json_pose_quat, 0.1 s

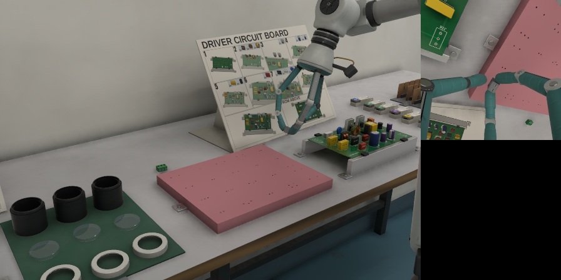R 371 -514 80, 19 37 -91, 39 82 42, 15, tips 0 -13 199, 13 6 199, -13 6 199. Base. Camera 47 425 457, 46 -80 -38, -87 -50 0
{"arm": {"position": [0.371, -0.514, 0.080], "rotation": [0.051, 0.217, 0.952, 0.208], "gripper": 0.015, "thumb": [0.000, -0.013, 0.199], "index": [0.013, 0.006, 0.199], "middle": [-0.013, 0.006, 0.199]}, "base": [0.000, 0.000, 0.000]}

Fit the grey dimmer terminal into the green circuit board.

{"arm": {"position": [0.345, -0.537, 0.097], "rotation": [0.055, 0.218, 0.955, 0.194], "gripper": 0.012, "index": [0.011, 0.006, 0.199], "middle": [-0.011, 0.006, 0.199]}}
